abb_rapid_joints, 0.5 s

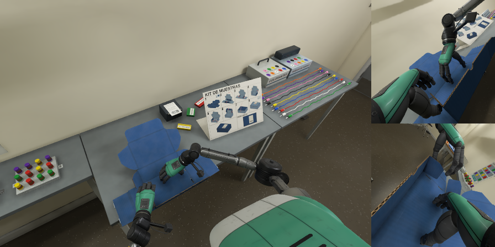R joints 63 32 -63 85 80 -60 -48, 548 -32 816, 16 0 -99, 9 100 2, 87, tips 15 -5 124, 21 98 125, 4 97 125, -12 98 122, -28 98 106. L joints 25 60 -42 127 14 -30 43, 492 106 874, 45 -27 -85, -72 46 -52, 51, tips 13 -13 125, 21 -79 125, 4 -79 125, -13 -80 122, -27 -82 109. Torso joints 227. Base. Camera 114 196 1752, 57 -38 -73, -53 -85 3
T_ROB_R: MoveAbsJ [63.2,31.6,-63.0,84.6,80.4,-59.6,-47.9], vmax, fine, tool0;
T_ROB_R: g_MoveTo 86.7;
T_ROB_R: Set_thumb [15.0,-4.6,124.1];
T_ROB_R: Set_index [20.9,97.6,125.4];
T_ROB_R: Set_middle [4.0,96.7,125.0];
T_ROB_R: Set_ring [-12.4,97.6,121.6];
T_ROB_R: Set_little [-28.2,97.6,105.8];
T_ROB_L: MoveAbsJ [25.0,59.7,-41.7,127.3,14.1,-30.4,43.0], vmax, fine, tool0;
T_ROB_L: g_MoveTo 51.2;
T_ROB_L: Set_thumb [13.1,-13.0,124.6];
T_ROB_L: Set_index [20.9,-79.1,125.2];
T_ROB_L: Set_middle [3.6,-79.4,125.4];
T_ROB_L: Set_ring [-12.8,-79.9,121.7];
T_ROB_L: Set_little [-27.2,-81.7,109.4];
Set_torso [227.2];
Set_base [0.0,0.0,0.0];

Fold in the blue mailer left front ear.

T_ROB_R: MoveAbsJ [61.6,31.4,-63.0,82.8,81.4,-58.1,-50.4], vmax, fine, tool0;
T_ROB_R: g_MoveTo 71.7;
T_ROB_R: Set_thumb [19.0,9.9,126.1];
T_ROB_R: Set_index [21.9,92.2,126.4];
T_ROB_R: Set_middle [4.0,96.5,125.0];
T_ROB_R: Set_ring [-12.5,97.5,121.6];
T_ROB_R: Set_little [-28.2,97.5,105.9];
T_ROB_L: MoveAbsJ [31.0,58.7,-46.5,125.6,20.8,-29.9,37.7], vmax, fine, tool0;
T_ROB_L: g_MoveTo 48.6;
T_ROB_L: Set_thumb [17.2,-15.8,124.1];
T_ROB_L: Set_index [21.4,-79.3,125.2];
T_ROB_L: Set_middle [3.6,-79.5,125.3];
T_ROB_L: Set_ring [-12.8,-80.0,121.7];
T_ROB_L: Set_little [-27.1,-82.1,109.4];
Set_torso [226.3];
Set_base [-0.1,0.0,0.0];
